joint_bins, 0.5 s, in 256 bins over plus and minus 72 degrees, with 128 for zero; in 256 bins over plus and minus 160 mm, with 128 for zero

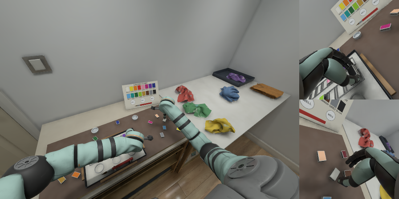R joints 22 33 -2 98 40 -116 97, 501 -421 79, 0 -1 -100, 59 -80 0, 37, tips 12 14 105, 18 64 105, 4 64 105. L joints 78 2 -89 76 55 -89 134, 456 -155 54, 9 -12 -99, -100 -2 -9, 27, tips 13 -19 105, 17 -58 105, 3 -58 105. Torso joints 286. Base. Camera 113 -47 627, 67 -41 -62, -49 -87 4

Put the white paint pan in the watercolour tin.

128 128 128 128 128 128 128 115 128 128 128 128 128 128 128 128 128 128 128 128 128 127 129 127 40 128 131 128 128 126 128 128 127 129 128 128 128 128
